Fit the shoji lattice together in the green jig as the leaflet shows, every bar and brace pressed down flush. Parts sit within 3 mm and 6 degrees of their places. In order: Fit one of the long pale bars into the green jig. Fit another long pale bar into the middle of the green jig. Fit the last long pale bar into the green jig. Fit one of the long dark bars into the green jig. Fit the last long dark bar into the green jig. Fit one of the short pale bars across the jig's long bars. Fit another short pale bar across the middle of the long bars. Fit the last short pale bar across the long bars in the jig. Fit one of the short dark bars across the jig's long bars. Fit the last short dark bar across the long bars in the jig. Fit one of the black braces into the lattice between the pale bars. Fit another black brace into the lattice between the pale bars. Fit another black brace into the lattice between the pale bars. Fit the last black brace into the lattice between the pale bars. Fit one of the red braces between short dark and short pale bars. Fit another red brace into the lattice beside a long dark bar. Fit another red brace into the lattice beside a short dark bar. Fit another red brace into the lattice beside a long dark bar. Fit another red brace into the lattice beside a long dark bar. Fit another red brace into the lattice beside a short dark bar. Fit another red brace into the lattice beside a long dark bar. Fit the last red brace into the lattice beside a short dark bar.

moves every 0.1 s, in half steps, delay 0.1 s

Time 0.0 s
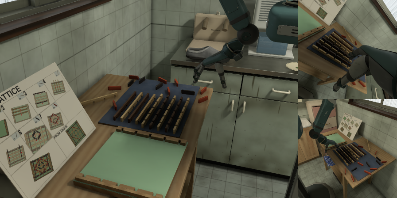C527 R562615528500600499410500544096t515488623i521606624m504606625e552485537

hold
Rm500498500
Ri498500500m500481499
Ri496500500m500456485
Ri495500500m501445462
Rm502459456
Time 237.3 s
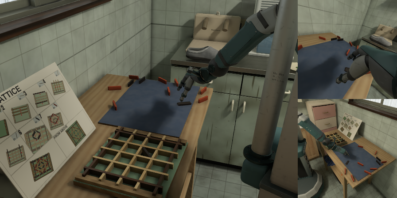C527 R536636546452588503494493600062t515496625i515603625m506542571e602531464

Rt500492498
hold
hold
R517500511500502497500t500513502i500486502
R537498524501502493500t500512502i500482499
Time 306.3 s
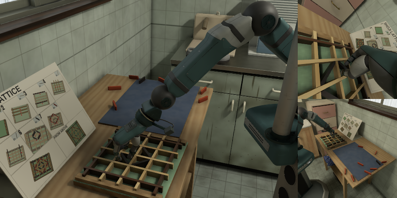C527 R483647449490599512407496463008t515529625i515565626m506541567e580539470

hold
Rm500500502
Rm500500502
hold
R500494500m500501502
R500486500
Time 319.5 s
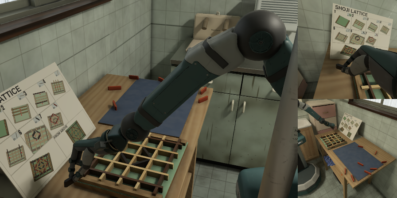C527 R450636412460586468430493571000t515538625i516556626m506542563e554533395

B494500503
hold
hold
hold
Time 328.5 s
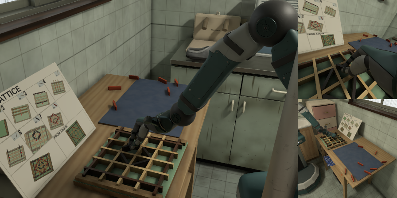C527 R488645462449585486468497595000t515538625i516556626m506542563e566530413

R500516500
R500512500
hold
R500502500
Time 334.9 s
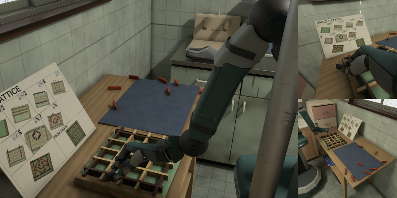C527 R480636425432562460445494584000t515538625i516555626m506542563e567526419

B561500491
B556500492
B548500492
B538500492
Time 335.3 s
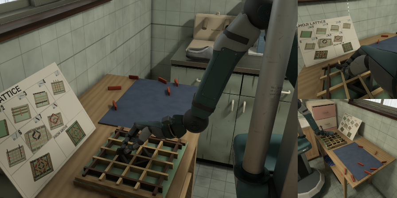C527 R485636453431562462447494585000t515538625i516555626m506542563e571526444

B526500495
B512500498
hold
hold
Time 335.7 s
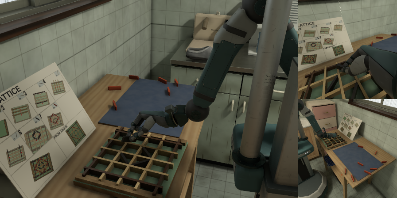C527 R487636463431562462448494586000t515538625i516555626m506542563e573526451

hold
hold
hold
hold
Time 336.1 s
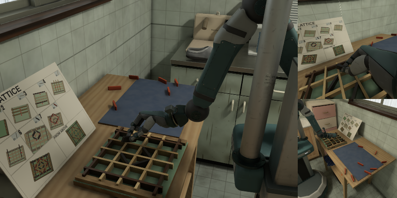C527 R487636463431562463448494586000t515538625i516555626m506542563e573526451

hold
hold
B496500496
B483500485
B468501471
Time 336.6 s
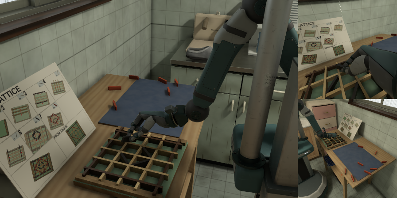C527 R487636463431562463449494586000t515538625i516555626m506542563e573526449

B457501461
R500500500 B455502460
B463501466
B478501481
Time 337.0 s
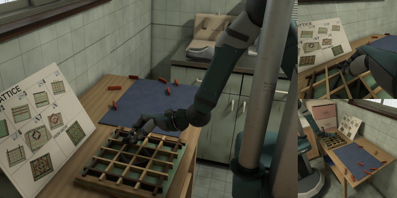C527 R488636460427562470458494591000t515538625i516555626m506542563e572526439

R502500501
hold
hold
hold
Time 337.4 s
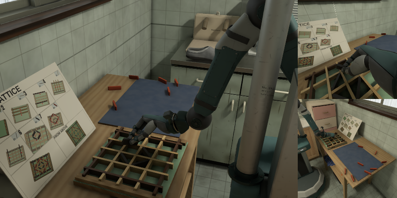C527 R488636459426562473461494592000t515538625i516556626m506542563e571526435

hold
hold
hold
R498504506503498492500
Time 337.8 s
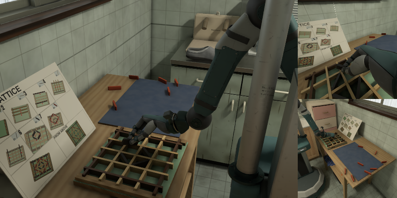C527 R488636459426562472461494592000t515538625i516555626m506542563e571526435

R496510515505496484500
R495518519506496479500
R495526519506494477500
R496524515505496484500
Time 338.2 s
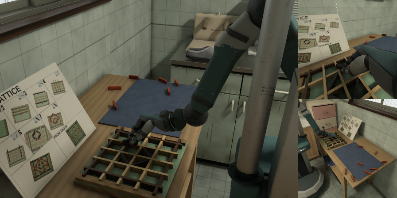C527 R488639461433569473458495591000t515538625i516556626m506542563e571526436

R499516507
R503508502
hold
hold
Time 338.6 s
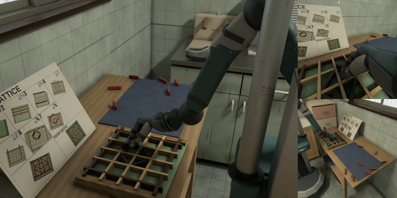C527 R487643463439575473456497590000t515538625i516555626m506542563e570528437

R500500500
hold
hold
hold
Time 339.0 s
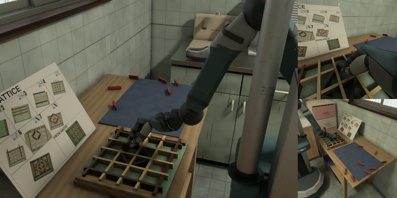C527 R487643463439575473456497590000t515538625i516555626m506542563e570528437

hold
R500500500502498497500
R498502499505494494500
R497502500508492493500
R497502500508492493500
R500502500
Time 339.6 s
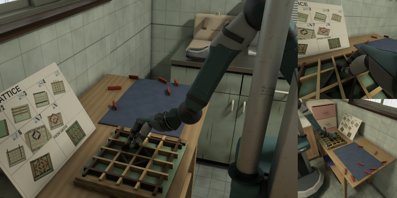C527 R487643463443578474453495588000t516537625i516555626m506542563e570528437

R500504500
R500506500
hold
R500502500
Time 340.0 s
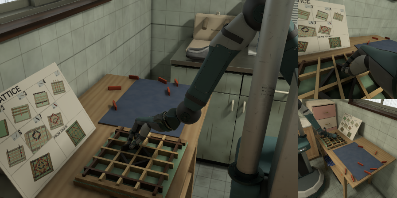C527 R487644463444579474451494587000t516537625i516555626m506542563e569528437

hold
R500502500
hold
hold
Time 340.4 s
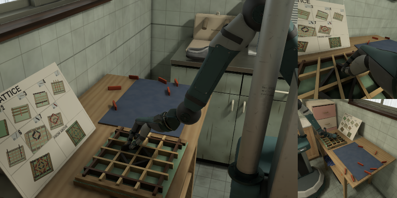C527 R487644463444579474452494587000t516537625i516555626m506542563e569528437

hold
hold
hold
R500496500
R500490500
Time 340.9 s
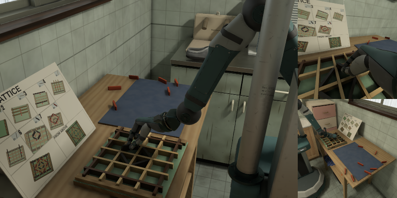C527 R487644463445579474452495587000t516537625i516555626m506542563e569528437

R500488500
R500488500
hold
hold
